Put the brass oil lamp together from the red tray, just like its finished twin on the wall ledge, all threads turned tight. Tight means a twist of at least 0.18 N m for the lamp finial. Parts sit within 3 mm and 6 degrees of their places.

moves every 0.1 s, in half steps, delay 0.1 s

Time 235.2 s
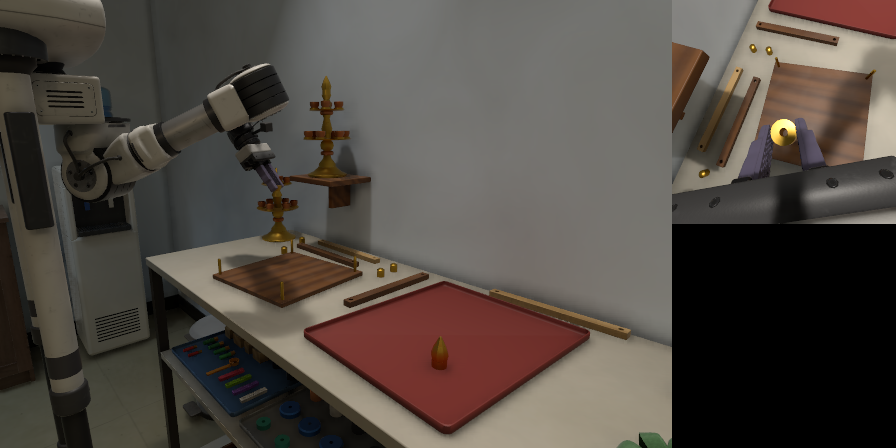C512 R458534537555582484472499404027e463478465

R466478632502464501500e488498601
R468478633503464499500e483500596
R469478634503462499500e478504593
R474476634500462500500e474504588
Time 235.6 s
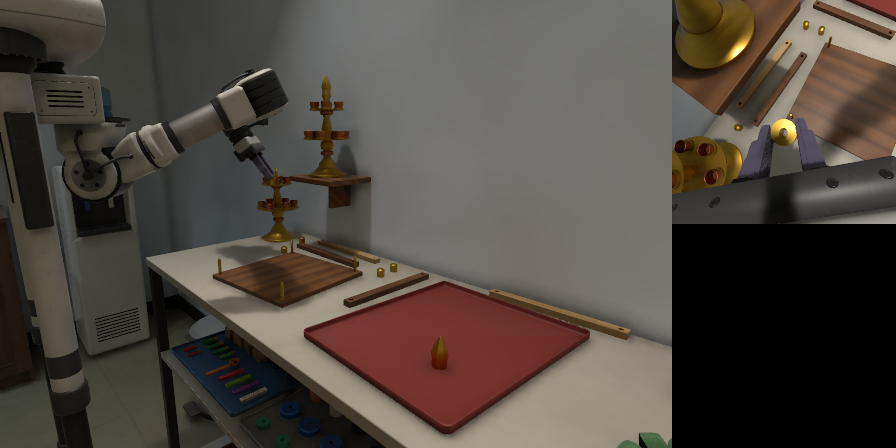C512 R451530565557582499498500400027e459478486

R477476633500464500500e470504584
R478474634503464499500e466506582
R477476633503464499500e464510578
R479476625503466499500e462510573
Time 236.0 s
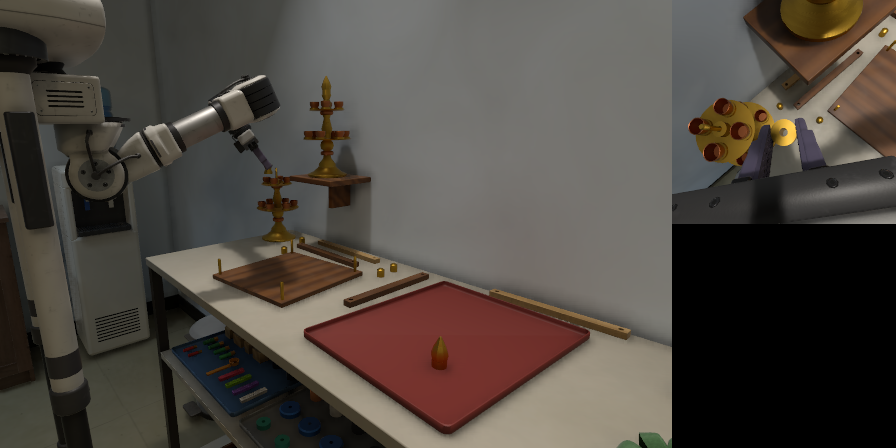C512 R446525593555582513524499403027e451479504

R482478611503470499500e462510564
R487484585503478499500e469508547
R494490556501484498500
R501494528
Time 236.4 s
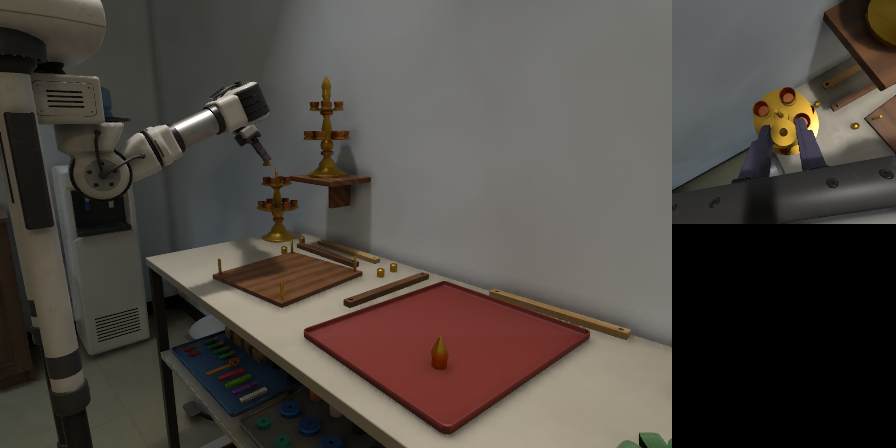C512 R443521612553582523540500408027e444481515

R502498508
hold
hold
R522500505
R541502509
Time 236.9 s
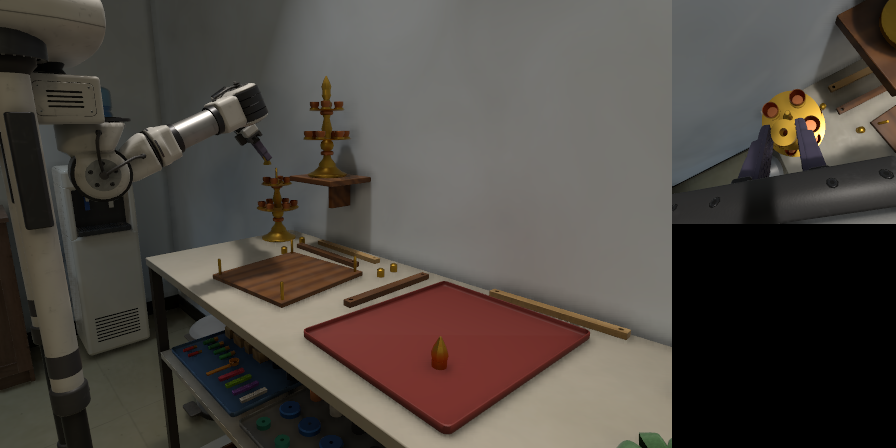C512 R443521613553582524541500409027e444481516

R539510508
R525516505
R512520502
R504522500
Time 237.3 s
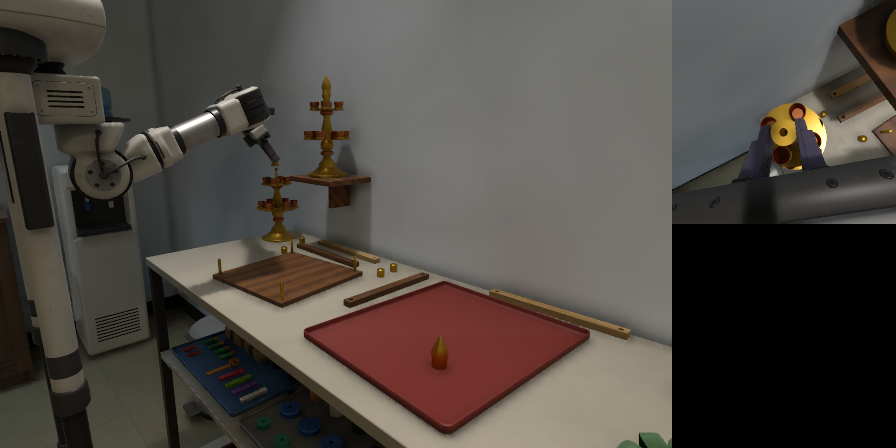C512 R450523615553582523541500409027e446484516

hold
R500504500
hold
hold
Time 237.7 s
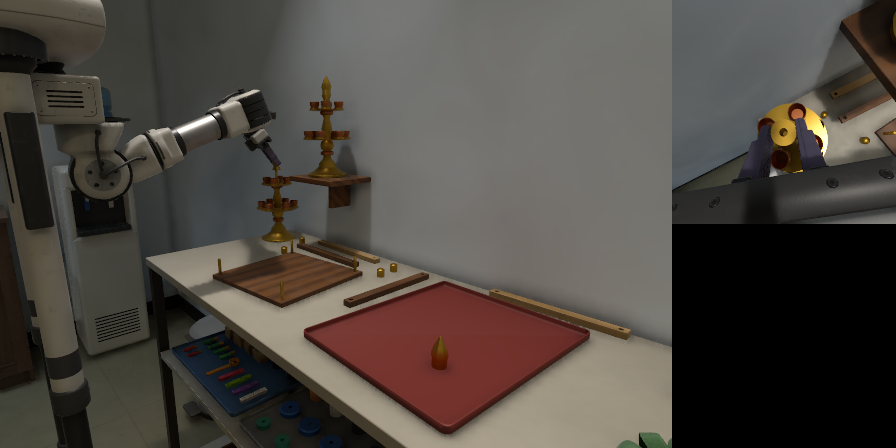C512 R450526615553582523541500409027e446485516

R500522500
R500542500e507516499
R500544500e506516501
R500530500e504506497
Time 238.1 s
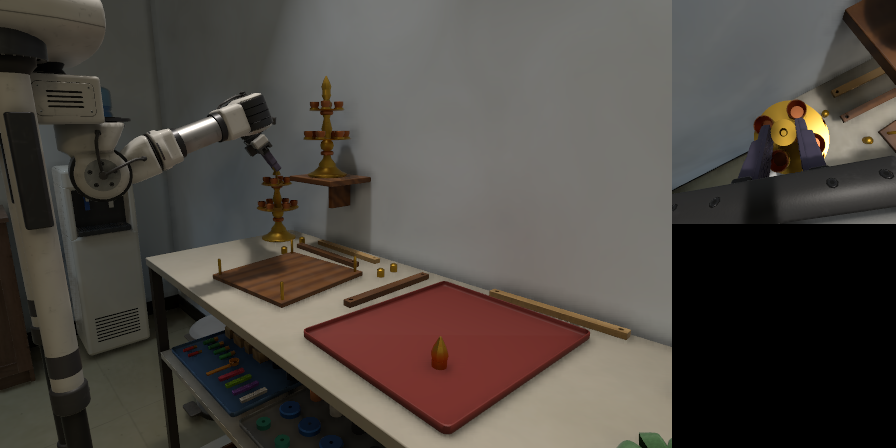C512 R450532615553582523541500409027e447487516

R500516500e503506499
Re501502498
hold
hold
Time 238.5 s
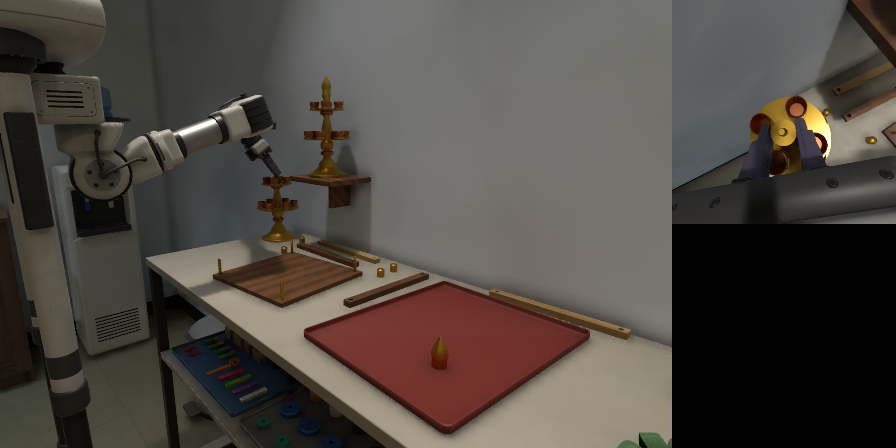C512 R450534615553582524541500409027e447487516

R500502500499500502510
hold
hold
hold
hold
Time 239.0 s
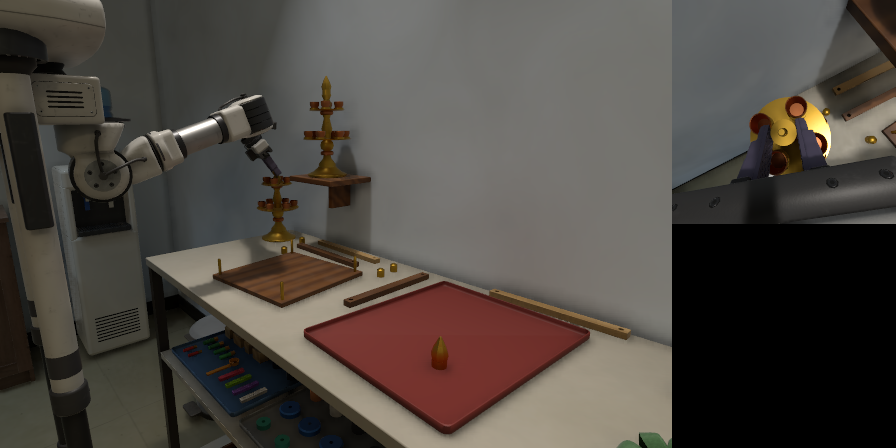C512 R450534615552582523541500409037e447488516

hold
R497496498
R483482493
R469464483
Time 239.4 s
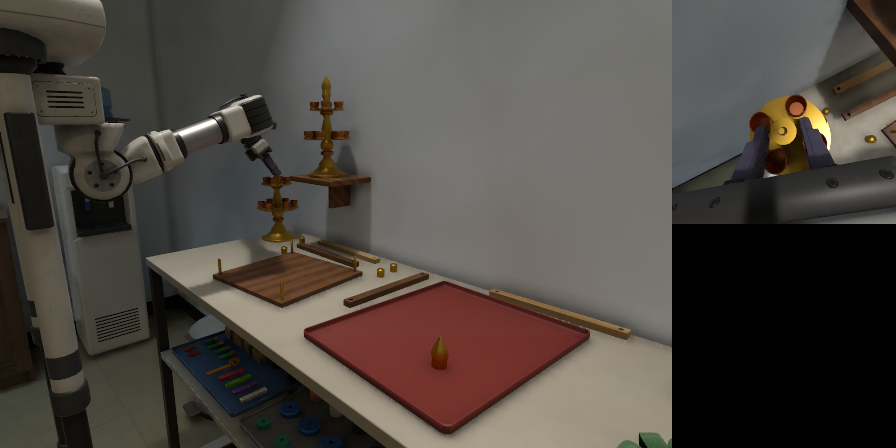C512 R449533614552582523541500409037e447487516

R457450470
R457448453499502502500
R481468430498506503500e518470455
R514496409496510507500e538482432
